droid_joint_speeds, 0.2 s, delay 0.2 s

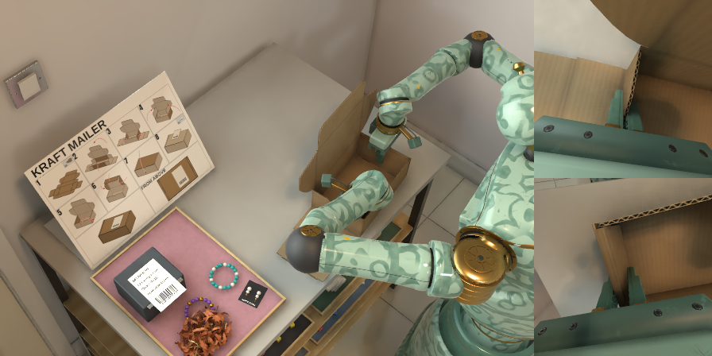R joints 89 33 -87 111 -137 109 -136, 452 -106 41, 0 1 -100, 0 100 1, 15. L joints 104 31 -116 125 -161 89 -100, 477 115 21, 49 0 -87, 1 -100 0, 3. Torso joints 239. Base. Camera 52 969 1463, 34 -48 -81, -81 -59 0

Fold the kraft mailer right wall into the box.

[-0.03, 0.03, 0.04, 0.02, 0.02, -0.03, 0.03, 0.96, 0.00, -0.01, 0.00, 0.00, 0.00, 0.01, 0.00, 1.00, 0.000, 0.000, 0.000, 0.00]
